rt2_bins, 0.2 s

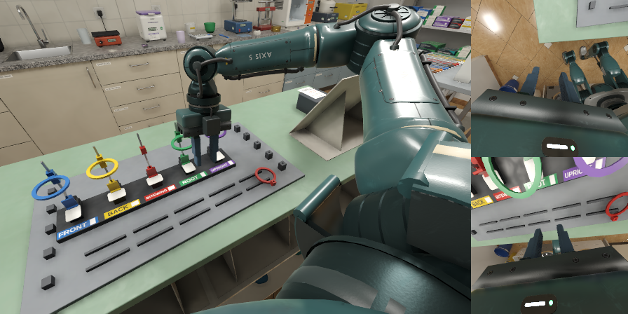R 418 -265 142, -10 16 -98, -21 -97 -13, 29. L 360 280 248, 0 0 -100, -50 -87 0, 40. Base. Head -43 40. Camera 91 -58 465, 56 -52 -64, -68 -73 0

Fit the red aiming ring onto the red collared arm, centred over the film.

0 104 93 117 133 139 128 187 128 128 128 128 128 128 162 128 128 128 128 128
